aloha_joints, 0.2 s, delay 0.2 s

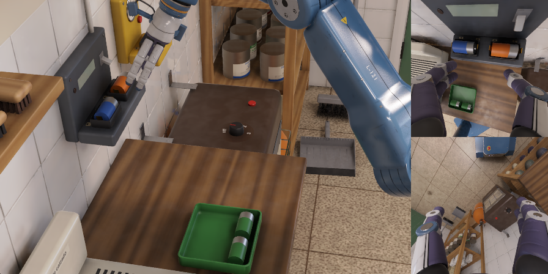R joints 162 0 77 0 -84 -90, 546 -226 404, 0 0 -100, 0 100 0, 126, tips 0 -75 146, 12 74 147, -12 74 147. L joints 145 11 71 -40 -65 146, 649 423 321, 15 47 -87, 76 -62 -20, 85, tips 0 54 146, 12 -48 146, -12 -48 147. Torso joints 729. Camera -434 913 1009, 70 -41 -59, -53 -85 -4
[2.532, 0.196, 1.232, -0.700, -1.127, 2.540, 0.67, 0.000, 0.054, 0.146, 0.012, -0.048, 0.146, -0.012, -0.048, 0.147, 2.819, 0.000, 1.342, -0.001, -1.461, -1.571, 1.00, 0.000, -0.075, 0.146, 0.012, 0.074, 0.147, -0.012, 0.074, 0.147, 0.729]

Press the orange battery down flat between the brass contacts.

[2.713, 0.102, 1.513, -0.667, -1.074, 2.653, 0.76, 0.000, 0.058, 0.145, 0.012, -0.056, 0.146, -0.012, -0.056, 0.147, 2.822, 0.000, 1.347, 0.000, -1.458, -1.571, 1.00, 0.000, -0.075, 0.146, 0.012, 0.074, 0.147, -0.012, 0.074, 0.147, 0.729]
